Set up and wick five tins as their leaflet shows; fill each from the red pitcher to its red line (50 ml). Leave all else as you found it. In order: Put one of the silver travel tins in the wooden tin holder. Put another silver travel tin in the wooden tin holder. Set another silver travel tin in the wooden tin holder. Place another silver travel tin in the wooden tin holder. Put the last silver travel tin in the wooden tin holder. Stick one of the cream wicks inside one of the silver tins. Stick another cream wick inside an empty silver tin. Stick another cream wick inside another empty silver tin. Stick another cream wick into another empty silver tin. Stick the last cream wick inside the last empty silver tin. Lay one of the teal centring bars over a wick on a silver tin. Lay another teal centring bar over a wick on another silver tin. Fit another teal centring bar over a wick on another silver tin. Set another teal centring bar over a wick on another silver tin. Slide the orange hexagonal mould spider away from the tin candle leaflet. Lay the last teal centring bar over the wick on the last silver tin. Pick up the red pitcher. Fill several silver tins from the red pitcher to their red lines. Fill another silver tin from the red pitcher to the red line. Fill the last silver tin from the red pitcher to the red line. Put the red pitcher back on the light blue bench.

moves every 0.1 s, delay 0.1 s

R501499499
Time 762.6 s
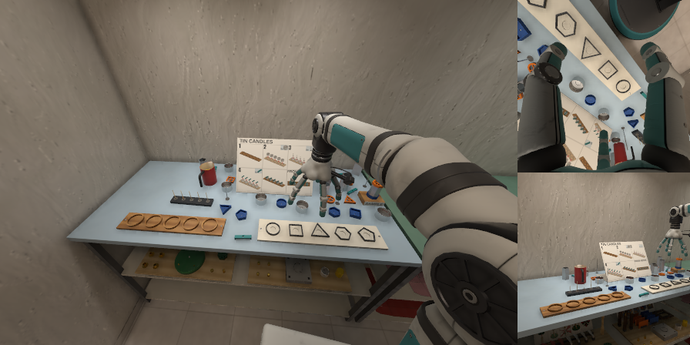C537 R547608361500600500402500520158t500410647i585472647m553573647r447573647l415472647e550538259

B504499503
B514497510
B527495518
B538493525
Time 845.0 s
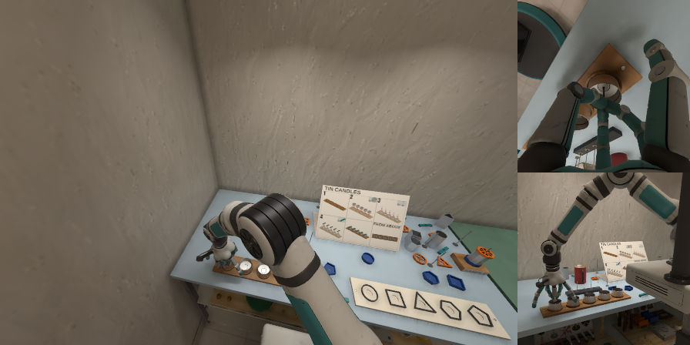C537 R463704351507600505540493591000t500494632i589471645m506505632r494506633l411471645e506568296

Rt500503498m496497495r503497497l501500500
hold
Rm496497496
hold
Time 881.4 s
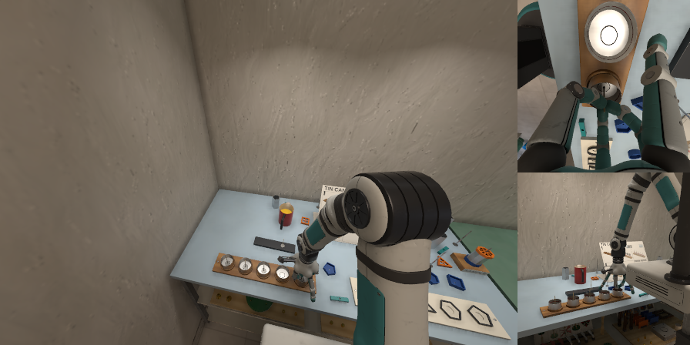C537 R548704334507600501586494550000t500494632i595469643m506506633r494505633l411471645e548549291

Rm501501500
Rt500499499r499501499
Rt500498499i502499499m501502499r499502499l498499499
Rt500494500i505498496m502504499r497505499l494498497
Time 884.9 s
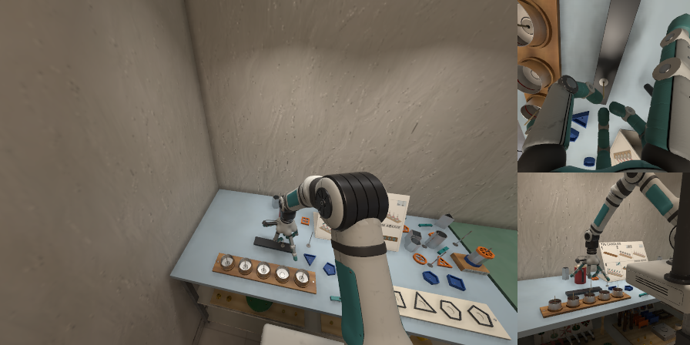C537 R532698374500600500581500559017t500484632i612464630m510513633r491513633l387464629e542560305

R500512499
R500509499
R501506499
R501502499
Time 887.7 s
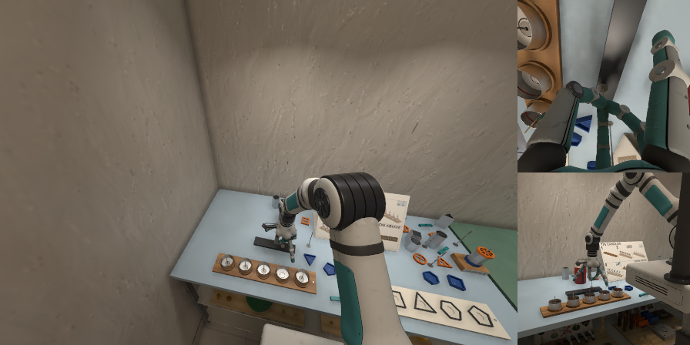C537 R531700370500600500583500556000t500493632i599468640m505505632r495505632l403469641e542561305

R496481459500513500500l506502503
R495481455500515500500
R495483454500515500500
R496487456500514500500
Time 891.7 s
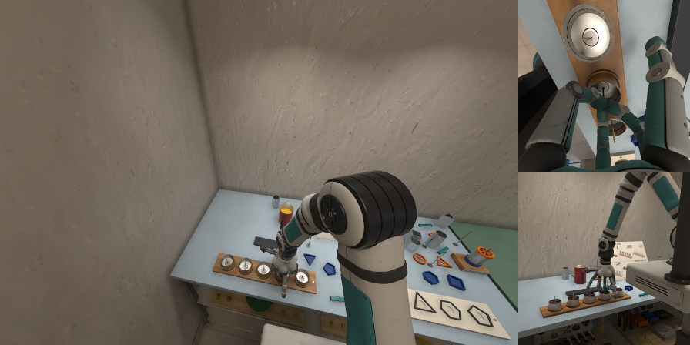C537 R527704338502600502598498521000t500493631i592470644m505505632r494505632l411471645e538551292

Rt500503498m498497498r502498498
Rt500500499m500499500r500499500
Rt500499500m500501500r500501500
Rm500501500r500501500
Rt500499500r499501500
Rm501501499r499501499
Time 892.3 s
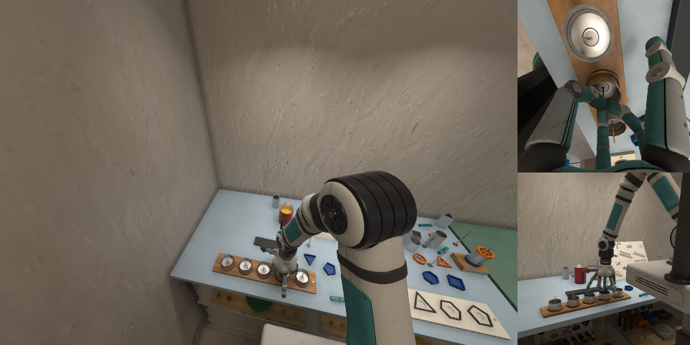C537 R527704338502600502598498521001t500492632i592470644m506506633r494506633l411471645e538551291

Rt500495499i501500499m503505499r497504499l498500499
Rt500494500i511497493m503506499r498505500l488496493
Rt500495501i513496492m502504500l484495491
Ri513496491l484495490
Ri510497492l488496491
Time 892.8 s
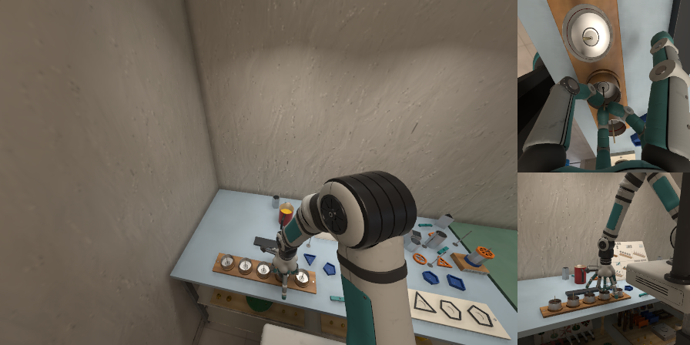C537 R527704338502600502598498521011t500487631i598468641m508511632r492510632l405469642e538551292

Ri507498494l492498493
Ri508497493l494498495
hold
Ri503499497
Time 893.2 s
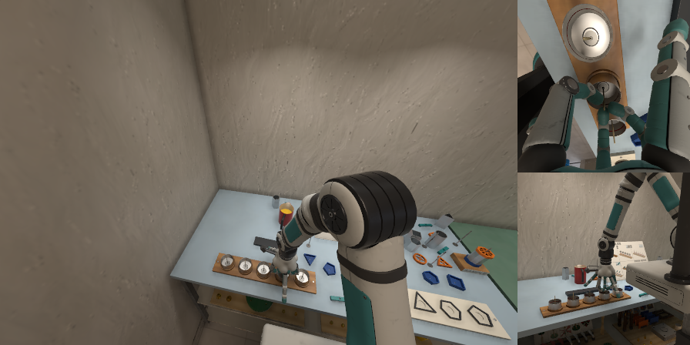C537 R527704338502600502598498521013t500485632i610464632m509511632r491511632l389464631e538551292

R500496499
R500491499
R501487499
R501485499
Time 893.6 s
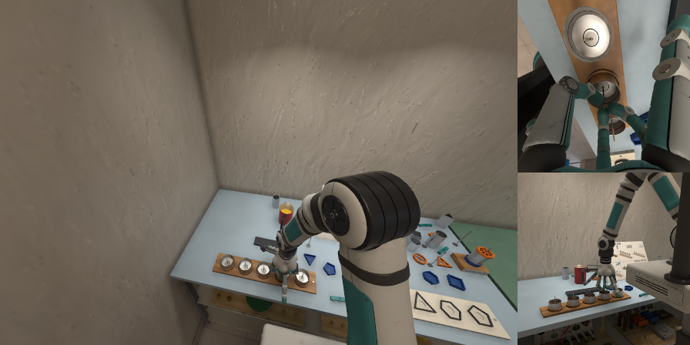C537 R527703338502600502598498521013t500485632i611464631m509511632r491511632l387463629e539550290

R501487499
hold
hold
hold
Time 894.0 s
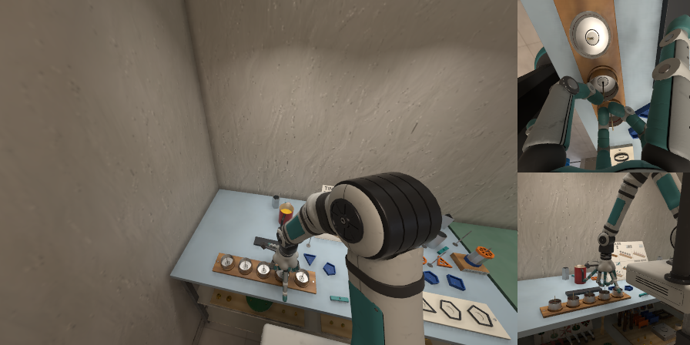C537 R527698338502600502598498521013t500485632i611464631m509511632r491511632l387463629e540547286

Ri503499497
Rt500497503m502503503r498503503
Rt500482512m509513510r491513510
Rt500456518m524533517r477533517
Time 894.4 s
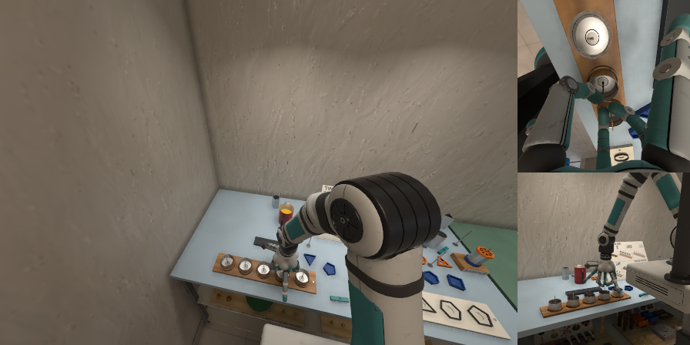C537 R527698338502600502598498521015t500485633i612464630m509512633r491512633l387463629e540548286

Rt500442512m535548513r467545514
Rt500449502m532545504r467545504
Rt500467496
Rm511516496r488517495
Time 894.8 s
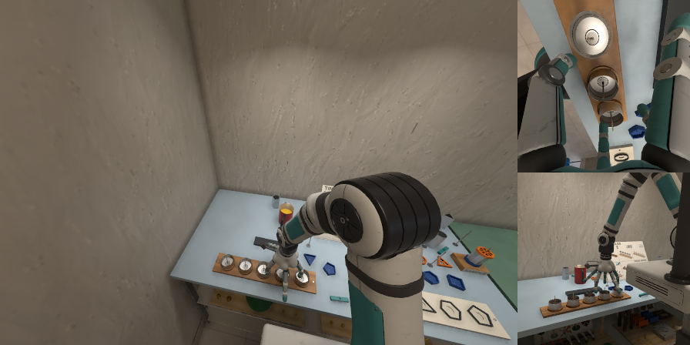C537 R527698338502600502598498521139t500421649i612464630m545562649r455561650l387463629e540548286

Rt500493498
Rr497504499
hold
Rt500504500m500499499r501499499
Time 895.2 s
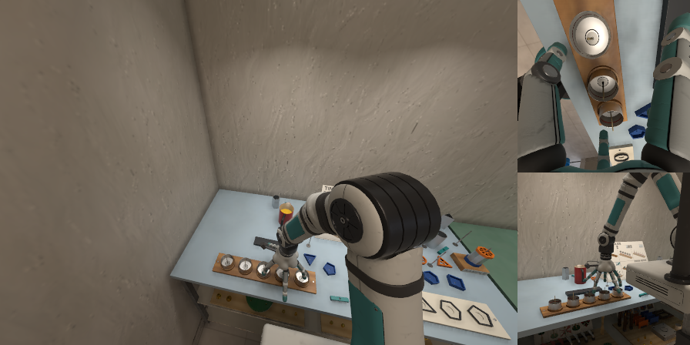C537 R527698338502600502598498521158t500410647i612464630m552573647r447572646l387463629e540548286

Rt500518505m491488504r509488504
Rt500523506r509488504
Rt500523505m491488504r509488504
Rt500523503m491488503r509488503
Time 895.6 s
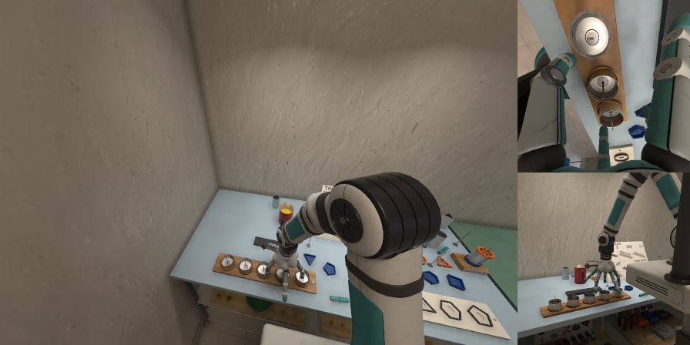C537 R527698338502600502598498521135t500429652i612464630m545563650r454563650l387463629e540548286

Rt500524501m491488502r509488502
Rt500523499m491488501r509488501
Rt500521497m491488500r509488500
Rt500516496m491488500r509488500
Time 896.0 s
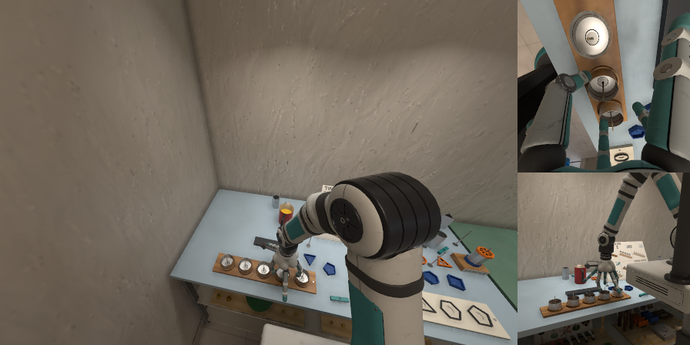C537 R527698338502600502598498521092t500459653i612464630m535549652r465548652l387463629e540548286

Rt500513495m492488499r509488499
Rt500508496m492488498r509488498
Rm492488498r508488498
Rt500502499m492488497r508488497
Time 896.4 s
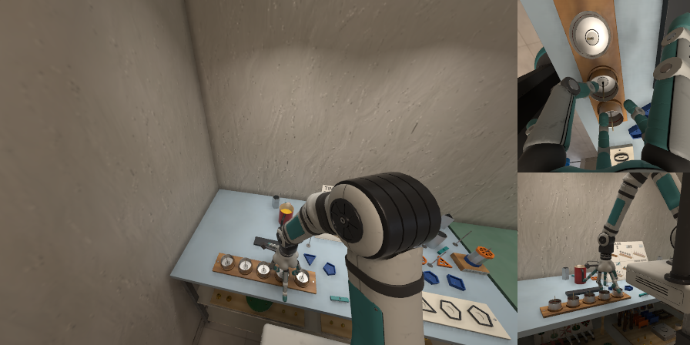C537 R527698338502600502598498521057t500474647i612464630m525534651r476534651l387463629e540548286

R501497499t500503499i501500499m492490496r507490496
R501488499500499500500t500504500m493490497r507490497
R503480498500497500500m494492498r506492498
R512479494500491500500t500502500
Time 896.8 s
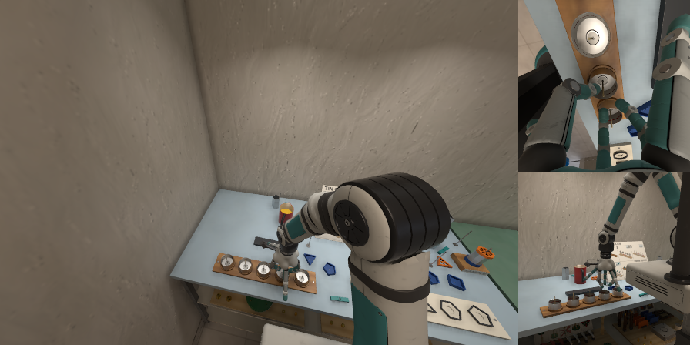C537 R527695338502600502597498523034t500478647i611464631m516521647r484521647l387463629e540547284

R523485490499485500500t500502499m499498499r502498499
R531493488498482500500t500507497i500499500m497496498r503496498l502501501
R534500487498481500500t500501500i502499498m499499500r501499500l500500499
R534504486499481499500t500503499i501500499m498497499r502497499l501501501
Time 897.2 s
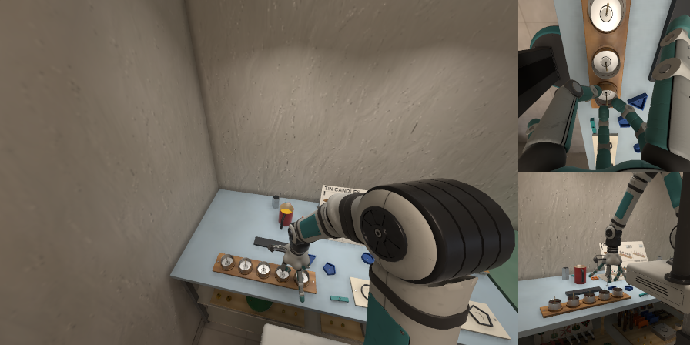C537 R538690334501600501590498544023t500483645i611464631m512517646r488516646l389464631e545543277

R534506486499481499500t500497502i502500498m500500501r500500501l498499499
R534506486499481499500t500497501i501500499
R534507486499481499500r499501501
R534507486499481499500
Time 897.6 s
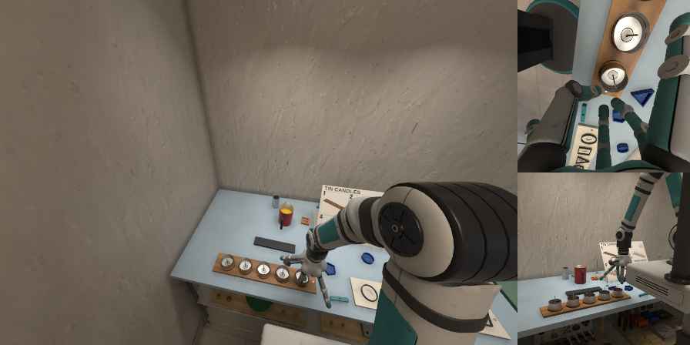C537 R552693328502600500573499568024t500480646i613464629m512516646r488516646l387463629e550542276

R534507486498481498500
R534507486499481498500
R534508486499481499500
R534509486499481498500
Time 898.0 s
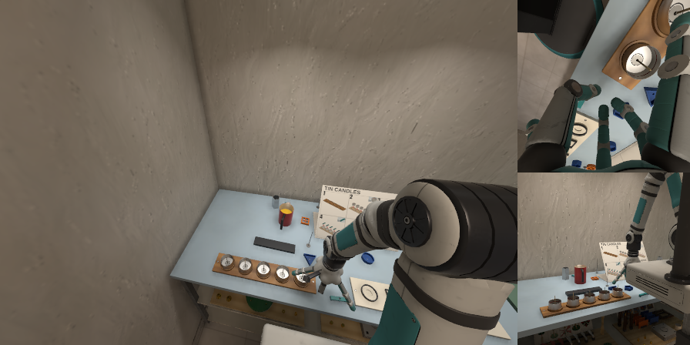C537 R565696323503600499554499584025t500479647i613464629m512516647r488516647l387463629e556543277

R533510487499481498500
R530511488499482498500
R526512489499483498500
R518513492500486499500
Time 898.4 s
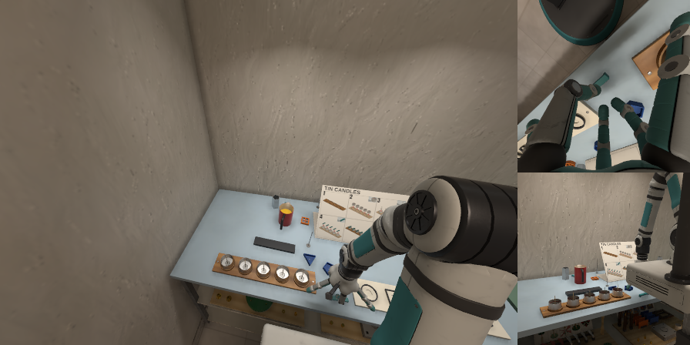C537 R581701317506600499525500597025t500479647i613464629m512516647r488516647l387463629e563545280

R510514495500490499500
R504511498500495499500
R501507499
hold
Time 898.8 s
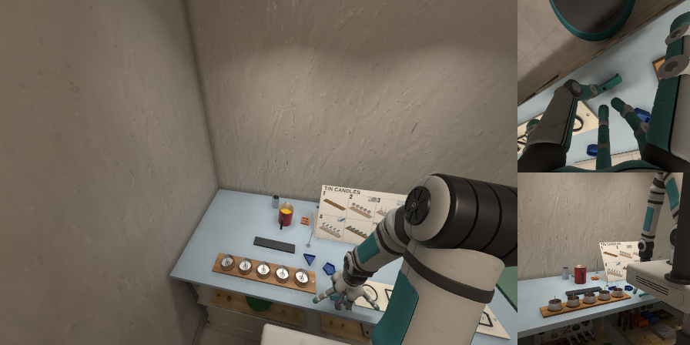C537 R584707315507600499512500599025t500479647i613464629m512516647r488516647l387463629e567548285

R501500499
hold
hold
hold
R500503499500499500500
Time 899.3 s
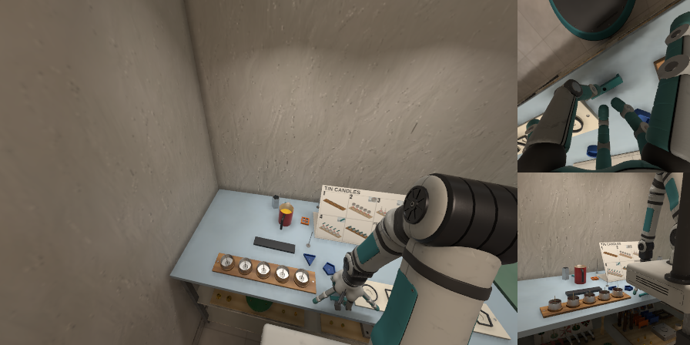C537 R585707315507600499512500599025t500479647i613464629m512516647r488516647l387463629e568548286

R499506499
R499510500
R500513500
R500513499
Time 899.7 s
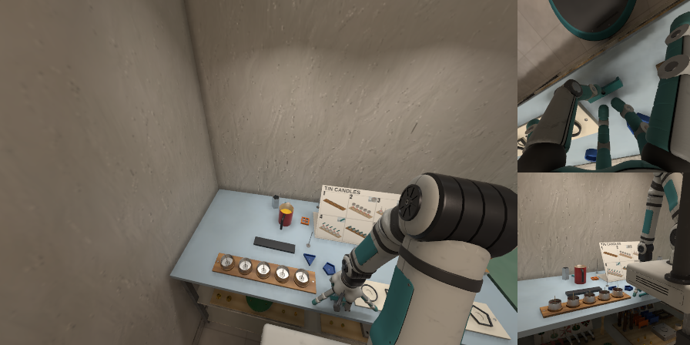C537 R584711315507600499511500599025t500479647i613464629m512516647r488516647l387463629e569550289

R500510499
R500506499
R501503499
hold
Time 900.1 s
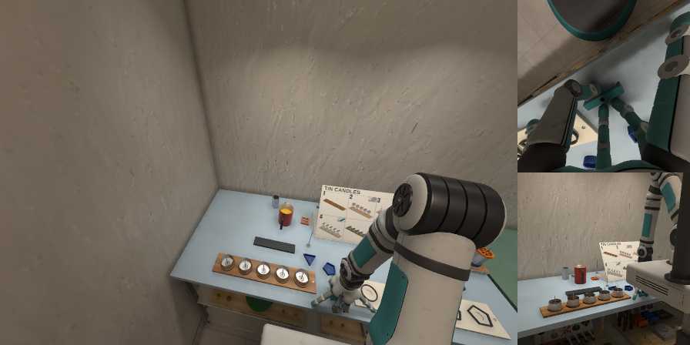C537 R584715315507600499511500599025t500479647i613464629m512516647r488516647l387463629e571554293

R500500499
hold
hold
Rt500502500m499499500r501499500
Rt500505500m498496500r503496500
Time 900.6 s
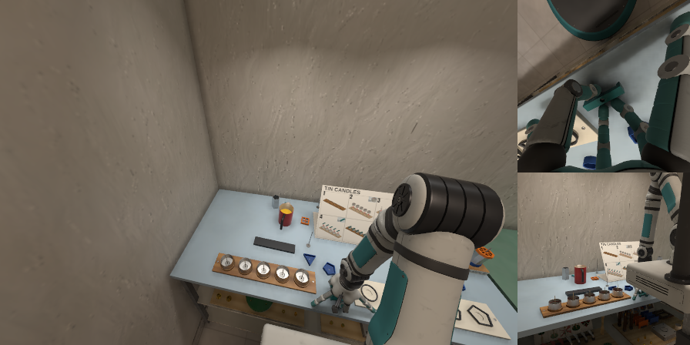C537 R584715315507600499511500599025t500479647i613464629m512516646r488516647l387463629e571554294

hold
Rt500505500m497496500r503496500
Rt500505500m497496500r503496500
Rt500501500m497496500r503496500
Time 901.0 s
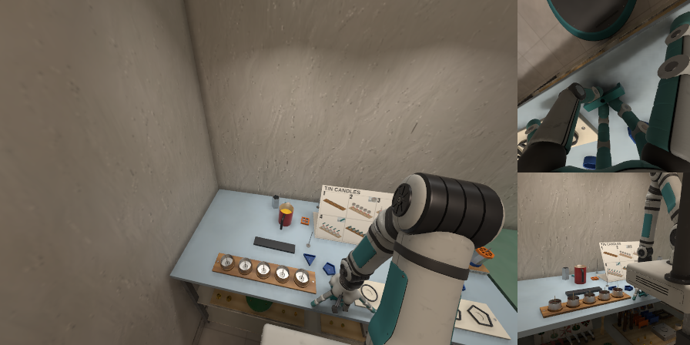C537 R584715315507600499511500599015t500485647i613464629m509513647r491513647l387463629e571554294

Rt500503498i499500501m499498499r502497498
Rt500506496i496501504m497496497r503495496l503501503
R501499498t500510494i494502505m496495495r504494495l506502505
R501490499500502500500i494502505m497495496l506502505
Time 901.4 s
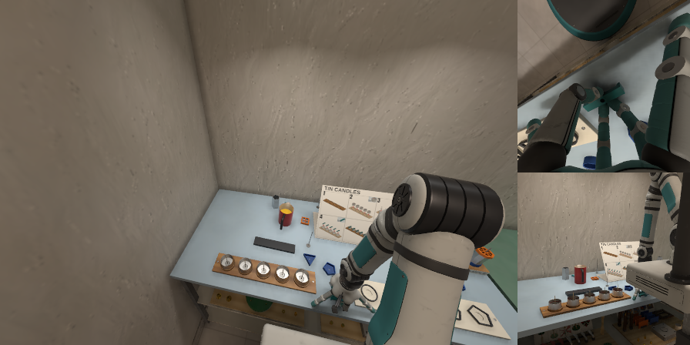C537 R584715315507600499511500599013t500485647i611464631m508511646r492511647l389463630e571554294

R500479499500504500500i494502505m497494496l506502505
R497468500500509500500i494502505m497494497l506502505
R493462501500515500500i494502505r503493497l506502505
R483462505500517500500i494502504l506502504
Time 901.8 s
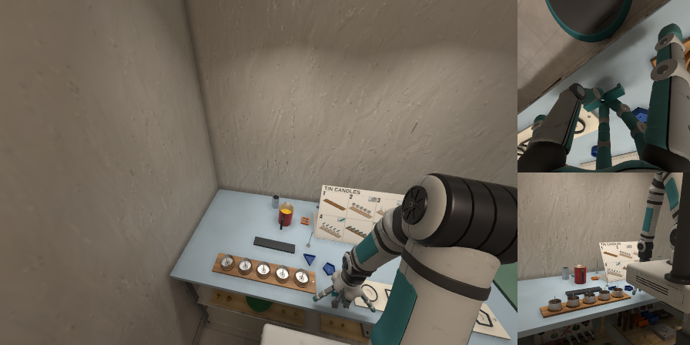C537 R583705316507600499522500598012t500486646i604466637m508512646r493511646l396466637e567548286

R472467508500518500500
R463477511500519500500
R459487513500519501500i496501502m498493497r503493496l505502503
R457493514500519501500i495501503l506502503
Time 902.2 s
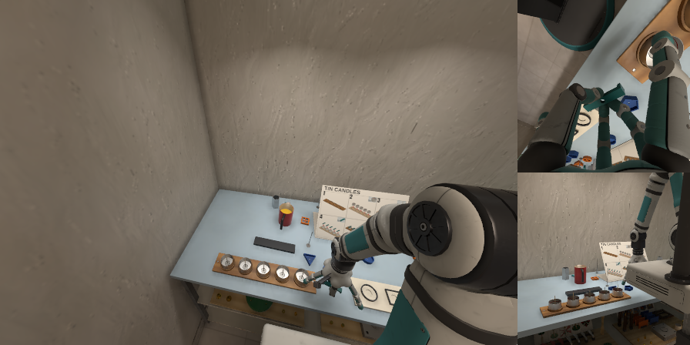C537 R570692320507600497548499588012t500486646i598468641m508512646r492511647l402468640e557541273

R456497514500519501500
R455498514500518501500i496501502l504502502
R455498514500518501500i498501501r502493496l504502502
R456498514500519501500
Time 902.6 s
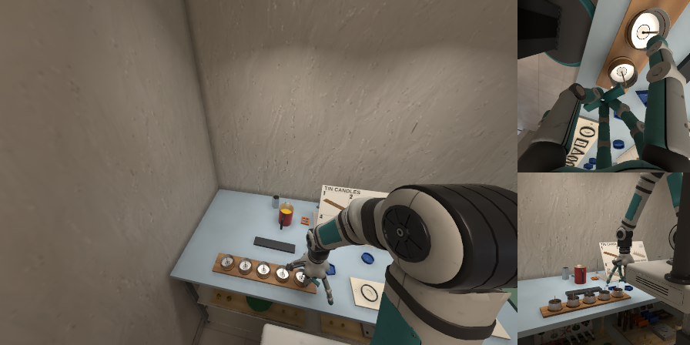C537 R550691326506600495571500571012t500486646i593470644m508511646r493511647l408470644e550542275

R456499514500519501500t500509496i498501501
R456499514501519501500
R456498513501519501500
R456497513500519501500
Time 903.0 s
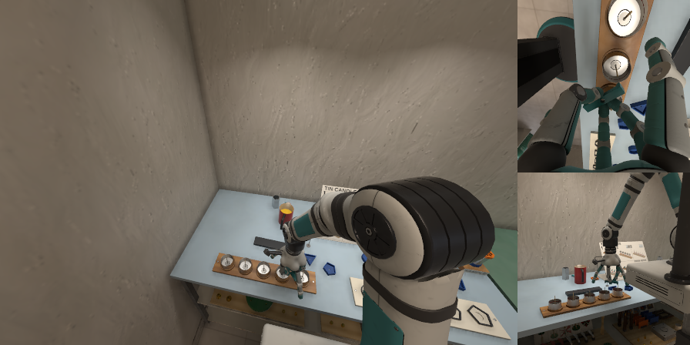C537 R531690332504600494588499547012t500485647i591470645m508511646r492511646l410471645e543544279

R456498513500518501500
R456498514500518501500
R456497514500519501500
R456498513500519501500
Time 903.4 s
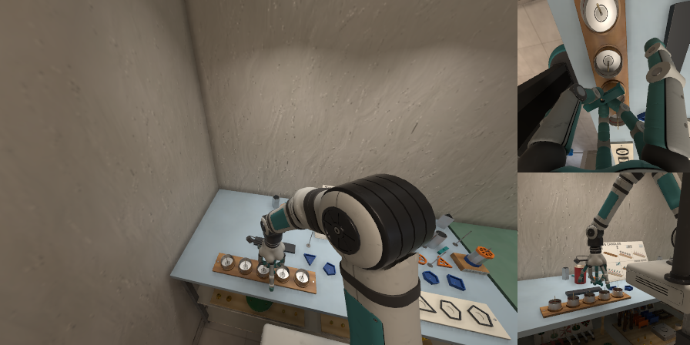C537 R511689339502600493598500521012t500485647i591471645m508511646r492511646l410471645e536547283

R457499513500518500500
R459500512501517500500
R463503511501516501500
R472507508500514501500
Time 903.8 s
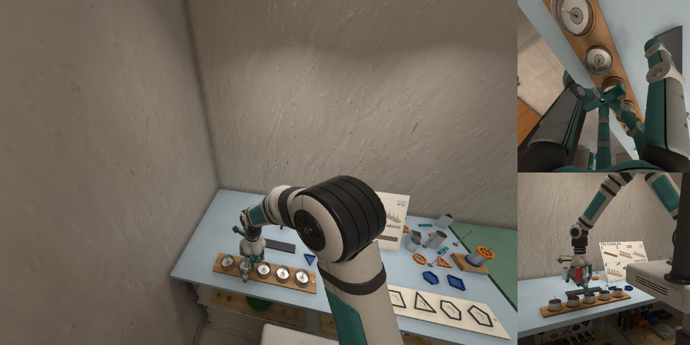C537 R494689344501600493600499497012t500485647i591471645m508511646r492511646l410471645e527551288

R482511505500510501500
R492510502501506501500t500510495i499500500m499493497r501493497
R499507500
R501503498
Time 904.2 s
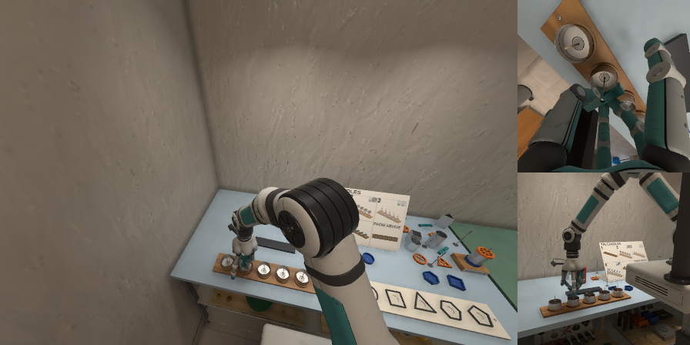C537 R485694347499600493598500480012t500486647i590471645m508511646r492511646l410471645e522556292

hold
R501499499500500500500
hold
hold
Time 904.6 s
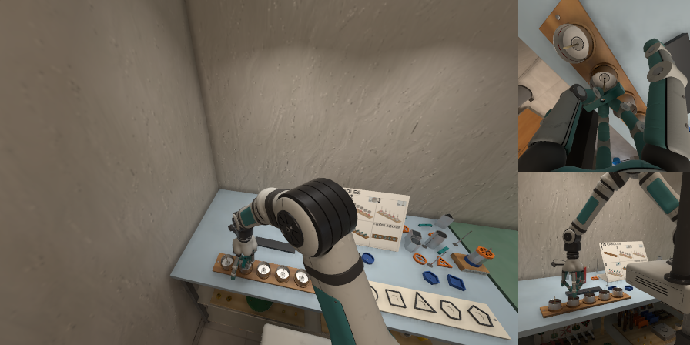C537 R485695347499600493598500480012t500486647i590471645m508511646r492511646l410471645e522556293

hold
R501499498502500501500
R501501498503501502500
R501502499
R501504499
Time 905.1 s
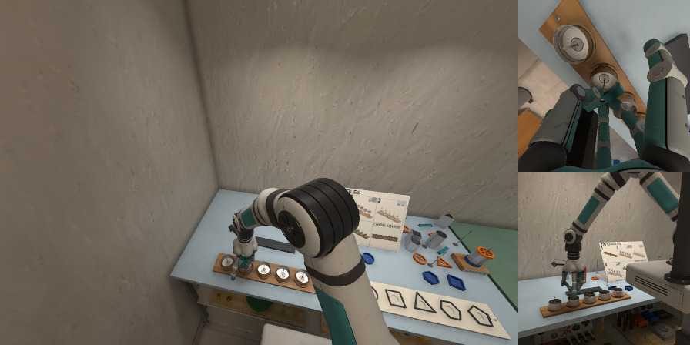C537 R485695347497600496598502480012t500486647i590471645m508511646r492511646l410471645e522556292

R500506499
R500508499
R501509499
R501509498
